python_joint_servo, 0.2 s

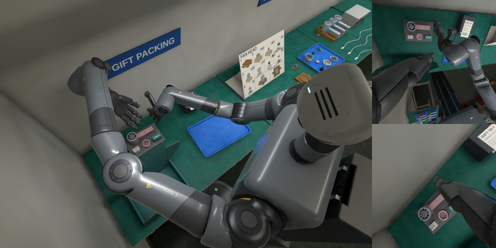R joints 28 10 -16 77 -163 72 -57, 653 -14 946, 44 70 -56, 14 -67 -73, 27, tips 58 103 74, 33 140 100, 6 153 101, -22 144 97. L joints 86 33 -65 53 128 -116 68, 541 42 1219, -93 -35 -15, -15 -1 99, 28, tips 58 -103 74, 33 -143 97, 6 -153 102, -22 -144 97. Torso joints 790. Base. Camera 191 305 1838, 26 -43 -87, -83 -56 2
right.servo_j([0.493, 0.171, -0.275, 1.336, -2.839, 1.261, -0.987])
right.gripper.move(0.027)
right.move_thumb(0.058, 0.103, 0.074)
right.move_index(0.033, 0.140, 0.100)
right.move_middle(0.006, 0.153, 0.101)
right.move_ring(-0.022, 0.144, 0.097)
left.servo_j([1.496, 0.568, -1.136, 0.920, 2.233, -2.016, 1.187])
left.gripper.move(0.028)
left.move_thumb(0.058, -0.103, 0.074)
left.move_index(0.033, -0.143, 0.097)
left.move_middle(0.006, -0.153, 0.102)
left.move_ring(-0.022, -0.144, 0.097)
torso.move(0.790)
base.move(0.000, 0.000, 0.000)

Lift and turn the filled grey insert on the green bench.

right.servo_j([0.526, 0.220, -0.367, 1.292, -2.812, 1.304, -0.832])
right.gripper.move(0.028)
right.move_thumb(0.059, 0.103, 0.074)
right.move_index(0.033, 0.143, 0.095)
left.servo_j([1.497, 0.524, -1.194, 0.819, 2.187, -1.958, 1.230])
left.gripper.move(0.029)
left.move_index(0.034, -0.143, 0.096)
base.move(0.000, 0.000, 0.001)
